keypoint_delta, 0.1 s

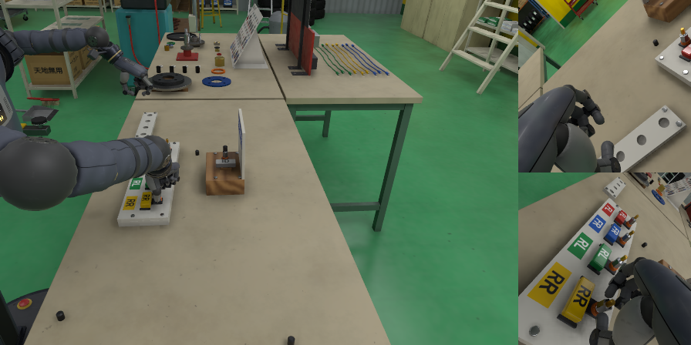R -235 582 811, 0 100 5, -14 -5 99, 11, tips 17 28 106, 17 66 108, 6 44 74, -10 40 65, -22 39 59. L -400 498 1286, 5 100 0, -100 5 2, 14, tips 17 -27 106, 18 -67 108, 7 -44 74, -10 -40 66, -21 -39 60. Base. Camera 621, 2 52 85, 100 -3 0

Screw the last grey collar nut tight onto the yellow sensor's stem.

R501499499505501499486500503t500500499i500500500m500500500r500500500l500500500 L500500500505500500496500501t500500500i499500500m500500500l500500500 B500500500
